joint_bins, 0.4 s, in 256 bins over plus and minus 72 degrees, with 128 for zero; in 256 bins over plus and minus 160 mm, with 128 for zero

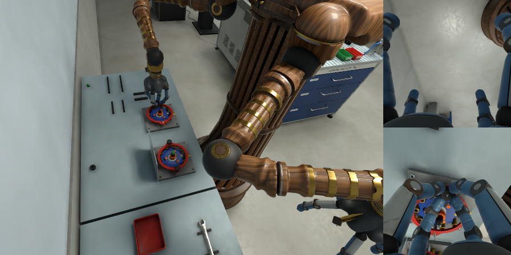R joints 61 87 -122 137 64 -71 -57, 424 -240 915, -1 0 -100, -74 67 0, 19, tips 0 -18 179, 18 0 179, 1 21 179, -21 1 179. L joints 16 75 81 126 -83 -106 -20, 211 686 1111, 0 0 -100, 50 -87 0, 195, tips 0 110 179, 110 0 179, 0 -110 179, -110 0 179. Torso joints 414. Base. Camera 744 600 1763, -37 -53 -77, -87 48 9

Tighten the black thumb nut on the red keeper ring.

136 113 135 128 124 112 199 6 128 128 128 128 128 128 128 128 128 128 128 128 128 128 128 128 128 128 128 255 128 128 128 128 128 128 128 128 128 128 128 128 128 128 128 128
